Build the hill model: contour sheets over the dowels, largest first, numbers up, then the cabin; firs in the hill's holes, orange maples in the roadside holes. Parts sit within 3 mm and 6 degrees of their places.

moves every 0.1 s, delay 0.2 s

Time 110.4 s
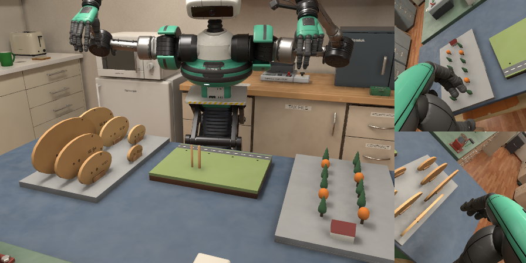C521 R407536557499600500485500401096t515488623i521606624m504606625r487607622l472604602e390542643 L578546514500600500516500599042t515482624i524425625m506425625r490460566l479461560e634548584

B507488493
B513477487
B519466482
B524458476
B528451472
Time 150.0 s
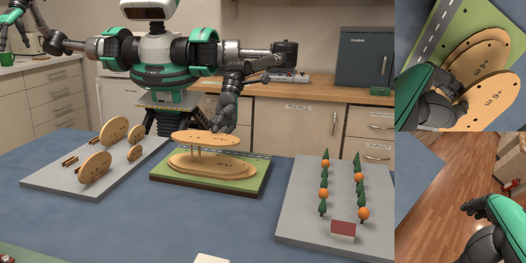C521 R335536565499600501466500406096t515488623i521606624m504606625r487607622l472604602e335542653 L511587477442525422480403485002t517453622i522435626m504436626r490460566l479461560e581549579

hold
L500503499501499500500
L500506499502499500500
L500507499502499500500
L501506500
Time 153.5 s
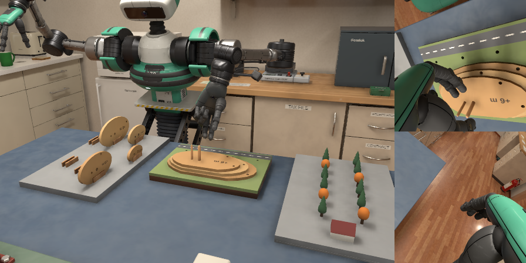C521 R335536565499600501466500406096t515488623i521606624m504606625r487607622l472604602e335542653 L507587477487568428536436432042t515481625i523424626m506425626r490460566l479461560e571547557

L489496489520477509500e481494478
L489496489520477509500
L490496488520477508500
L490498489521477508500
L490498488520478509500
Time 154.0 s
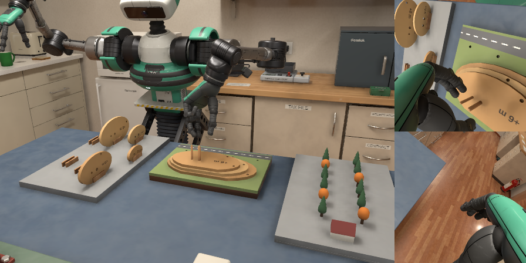C521 R335536565499600501466500406096t515488623i521606624m504606625r487607622l472604602e335542653 L501586472499591458573471438042t515481625i523424626m506425626r490460566l479461560e559544544

L491500488519478508500
L492504490517480507500
L495514495510488505500
L499522498503496502500
L501525500500499500500
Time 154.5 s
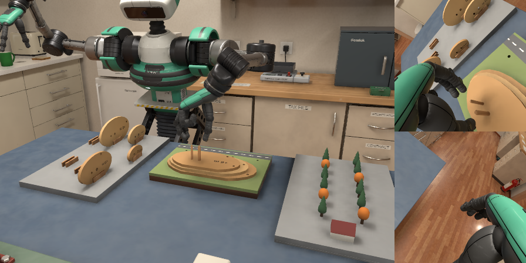C521 R335536565499600501466500406096t515488623i521606624m504606625r487607622l472604602e335542653 L497588468496599489593500463042t515481625i523424626m506425626r490460566l479461560e550546537

L500524500
L500521500
L500517500
L500509500
L500504501
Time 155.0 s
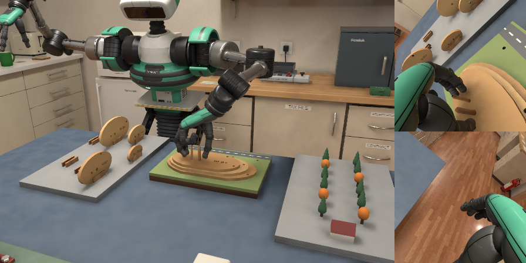C521 R335536565499600501466500406096t515488623i521606624m504606625r487607622l472604602e335542653 L497600467496599489593500464042t515481625i523424626m506425626r490460566l479461560e551550537

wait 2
Li501499500
hold
L501501500
L501493500
L501482500i501499500
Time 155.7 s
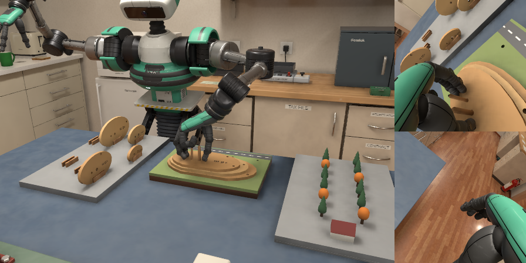C521 R335536565499600501466500406096t515488623i521606624m504606625r487607622l472604602e335542653 L496601467495599489593500464041t515481625i523425625m506425626r490460566l479461560e551551537

L500469500500500500500
L498461502e499485499
L489462509500500501500i499500500
L479469518500501503500
L471483527500501505500
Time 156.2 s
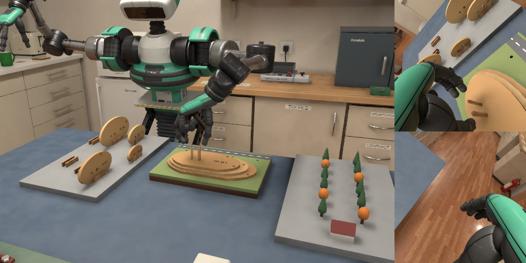C521 R335536565499600501466500406096t515488623i521606624m504606625r487607622l472604602e335542653 L495585469495599489593501464042t515481625i524424625m506425626r490460566l479461560e551545538

L465495532500501505500
L462501534500501506500
L462502534499501506500
L462502534500501506500
L462501534500501506500
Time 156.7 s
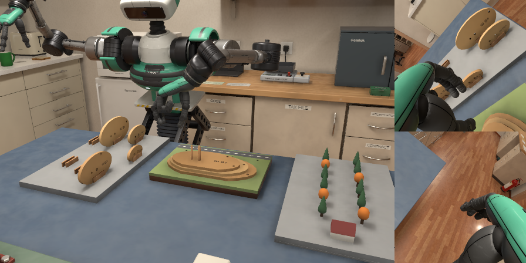C521 R335536565499600501466500406096t515488623i521606624m504606625r487607622l472604602e335542653 L476581486486598488592508462042t515481625i523424625m506425626r490460566l479461560e557546542

L462501534500501506500e501499501
L462502534499501507500
L461502534499501507500
L461502534500501506500
L462502533500501506500
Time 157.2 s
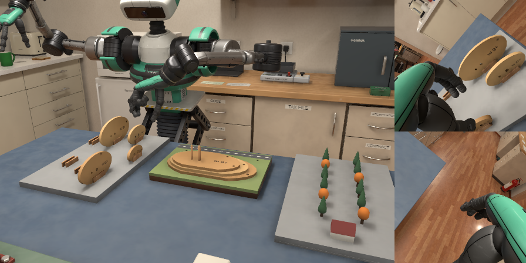C521 R335536565499600501466500406096t515488623i521606624m504606625r487607622l472604602e335542653 L454582504475596487590518461042t515481625i523424625m506425626r490460566l479461560e557546542

L462502533500501506500
L463503533499501506500
L467506530499501506500e487499491
L479514519
L492521507
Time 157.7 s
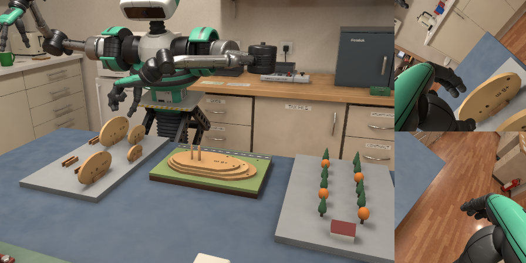C521 R335536565499600501466500406096t515488623i521606624m504606625r487607622l472604602e335542653 L434584522466593487587526459042t515481625i523424625m506425626r490460566l479461560e551547537

L499522502
L501517500500500501500
L501509500
L500504500
hold
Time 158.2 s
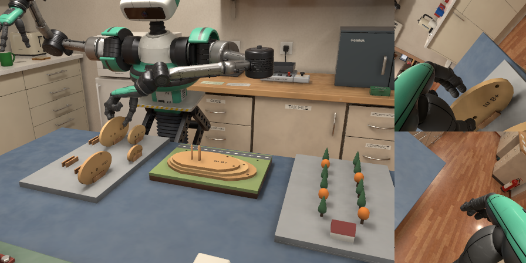C521 R335536565499600501466500406096t515488623i521606624m504606625r487607622l472604602e335542653 L432593524464592487587528459042t515481625i523424625m506425626r490460566l479461560e550550537

L500500500
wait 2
Lt500491500i499503501m498503501
Lt500489500
Lt500489499m498503501
Lt501488499i500503501m499505500
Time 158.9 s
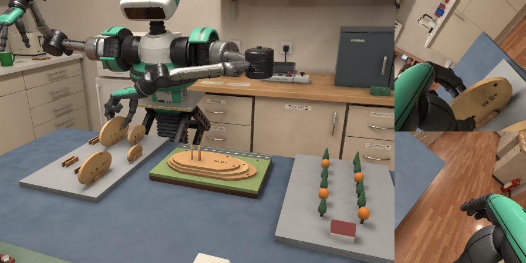C521 R335536565499600501466500406096t515488623i521606624m504606625r487607622l472604602e335542653 L431594524464592487587528459034t515475625i523426626m505426626r490460566l479461560e550550537

Lt502488498i500503500
Lt502489498i500503500m499505499
Lt502489498i500505500m500505499
Lt502490498m500505499
Li500504500m500505499
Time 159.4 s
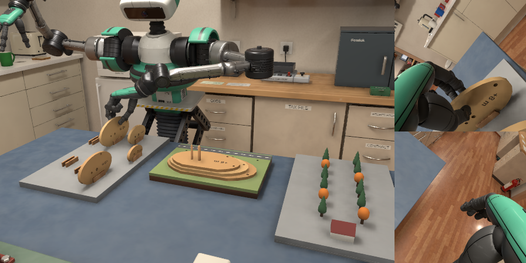C521 R335536565499600501466500406096t515488623i521606624m504606625r487607622l472604602e335542653 L431594524464592487587528459012t517459623i522430627m503433626r490460566l479461560e550550537

Lt501494498i499506499m500505499
Lt500493497i499506499
Lt500492497i499506499
L500498500t499490496i499507498
L500492500t499489495
L500483500t499488495
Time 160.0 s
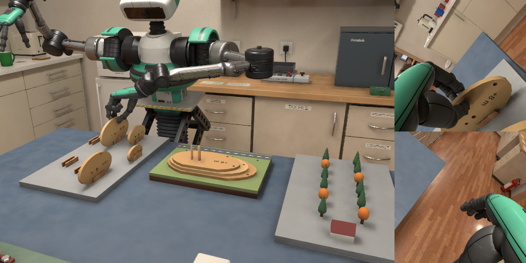C521 R335536565499600501466500406096t515488623i521606624m504606625r487607622l472604602e335542653 L431594524464592487587528459003t518454622i522435627m503435626r490460566l479461560e550550537

L500475500t499487494m500505499
L501470499499501499500
L509467495494504497500
L519467489489508495500
L527478484484512493500
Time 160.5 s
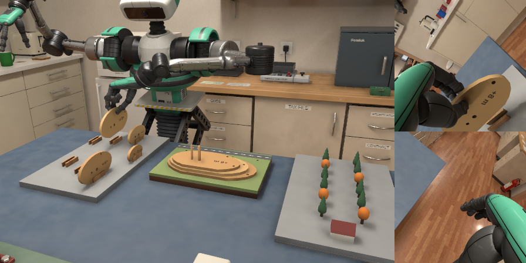C521 R335536565499600501466500406096t515488623i521606624m504606625r487607622l472604602e335542653 L432582523465593486586526457003t517453622i521435626m503435627r490460566l479461560e550545537

L532491481480515491500
L534499480479516490500
L534501480479516489500
L534502480479516489500
L534502480479516490500e513496511
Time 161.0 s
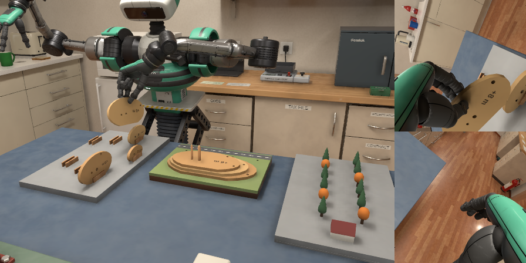C521 R335536565499600501466500406096t515488623i521606624m504606625r487607622l472604602e335542653 L448574513472588463574495433002t517453622i521435626m503435627r490460566l479461560e555543541

L535502480478516490500
L535503480478516489500
L535503480479516489500
L535503480479516490500
L535503480479515490500
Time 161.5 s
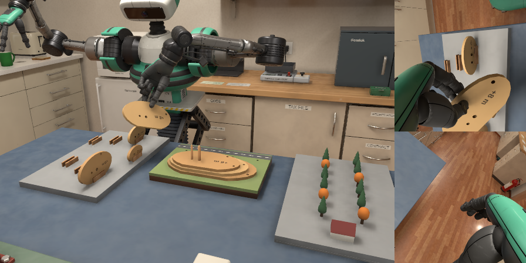C521 R335536565499600501466500406096t515488623i521606624m504606625r487607622l472604602e335542653 L467575501472573438547454425002t517453622i521435626m503435627r490460566l479461560e563543548

L535502480479515490500
L536502479479516490500
L536503479479516490500
L535503479479515490500
L535503479479515490500
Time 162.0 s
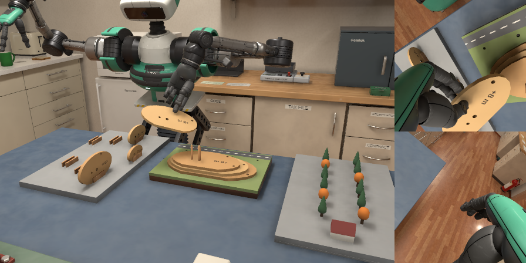C521 R335536565499600501466500406096t515488623i521606624m504606625r487607622l472604602e335542653 L486575489461550423514420441002t517453622i521435626m503435627r490460566l479461560e573546560

L536503479479516490500
L535506480479515490500
L527517484484512492500
L518526489489508495500
L509525494494504498500
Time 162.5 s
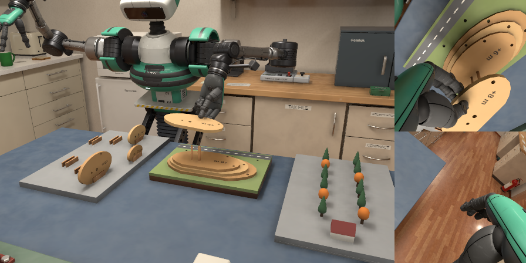C521 R335536565499600501466500406096t515488623i521606624m504606625r487607622l472604602e335542653 L504578478445528421486404476002t517452622i521435626m503435627r490460566l479461560e579548574

L503519499
L500511501
L500505501
hold
L500500500
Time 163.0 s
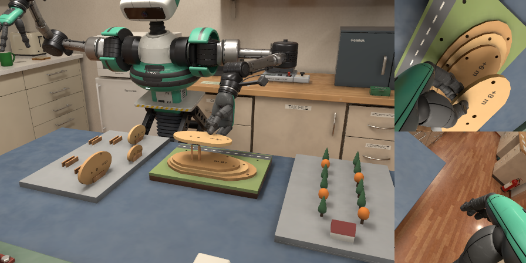C521 R335536565499600501466500406096t515488623i521606624m504606625r487607622l472604602e335542653 L508588476442524422482403484002t517452622i521435626m503435627r490460566l479461560e580549576

hold
hold
L500501499503500497500
L501502497505501494500
L501504498504501496500
L500505499
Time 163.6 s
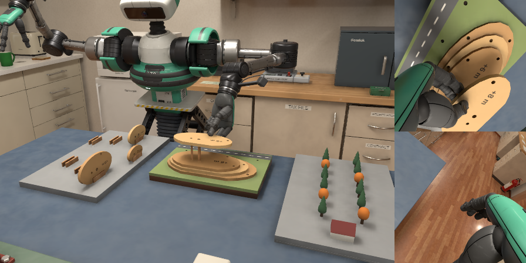C521 R335536565499600501466500406096t515488623i521606624m504606625r487607622l472604602e335542653 L508589475442529424478405480002t517452622i521435626m503435627r490460566l479461560e579549573

L500504500
L500503501
L500503501
L500504500
L500507500
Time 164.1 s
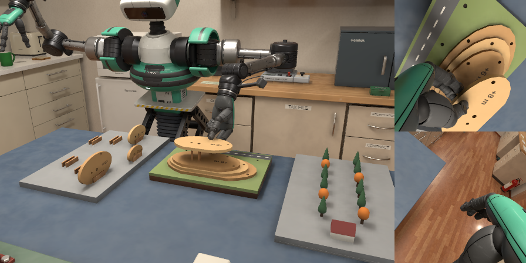C521 R335536565499600501466500406096t515488623i521606624m504606625r487607622l472604602e335542653 L508591475443531424477405479002t517452622i521435626m503435627r490460566l479461560e579549573

L500508500
L500505500
hold
hold
hold
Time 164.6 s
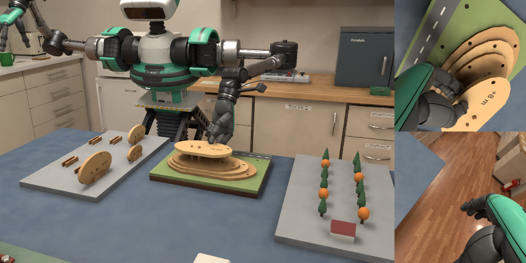C521 R335536565499600501466500406096t515488623i521606624m504606625r487607622l472604602e335542653 L508594475443531424477405479002t517452622i521435626m503435627r490460566l479461560e579549573

Lt499499499i500504499m500503499
L501500501t500501500i500501500m500501500
L505499507i500499500m500499500
Re500499500 L509497513t500500499i500498500m500498500e506503517
L513493517t500501500i500497500m500497500
L512490517501499500500t500502500i499497500m500497500
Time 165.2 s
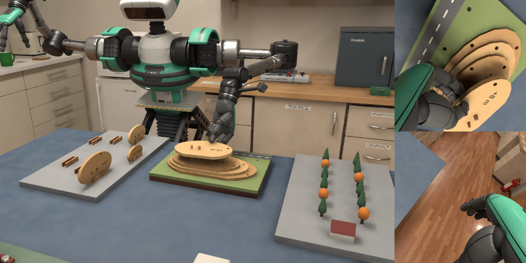C521 R335537565499600501466501406096t515488623i521606624m504606625r487607622l472604602e335542653 L510594478443531424477405479006t517455622i521433627m503434627r490460566l479461560e580549576

L504487509507492503500t499515502i500493499m501492499
L495484498514484506500t499522502i501490499m502489499
L489487493519479508500t499522502i502492499m503491499
L488492491520476508500t499515501i502497500m502496500
L488495491521475508500i502501500m501501500
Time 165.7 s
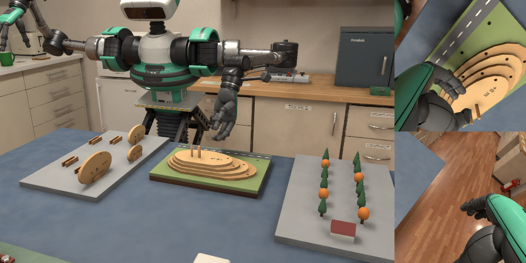C521 R335536565499600501466500406096t515488623i521606624m504606625r487607622l472604602e335542653 L511587481456541420490409459035t516474624i522423626m505423626r490460566l479461560e579549574

L488496491521475509500i501502500m501502500
L489497491521476509500t500502500
L489497491521476509500
L489497490521475509500e481492473
L489496489521475509500e481493477
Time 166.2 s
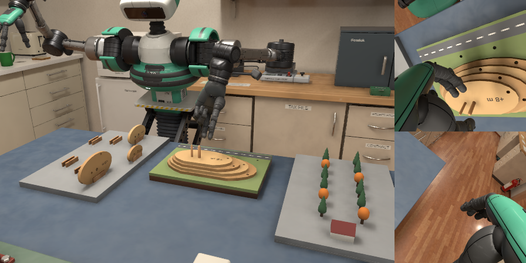C521 R335536565499600501466500406096t515488623i521606624m504606625r487607622l472604602e335542653 L506586476484568428530434431042t515481624i524424626m506424626r490460566l479461560e570547556

L490495489520476508500
L490498490521476508500
L490498489520475509500
L491498489520475509500
L491498489521476509500
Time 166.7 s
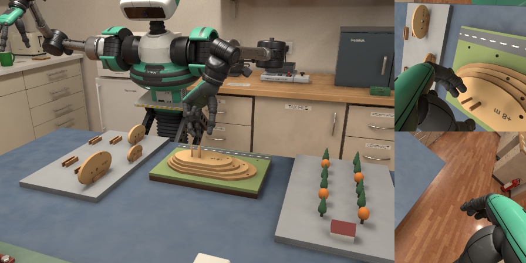C521 R335536565499600501466500406096t515488623i521606624m504606625r487607622l472604602e335542653 L501585471498590457571471436042t515482624i524424626m506424626r490460566l479461560e559544543

L491500489520477508500
L493508492515481506500
L496517494510487504500
L499522497505494503500
L500524500501498501500
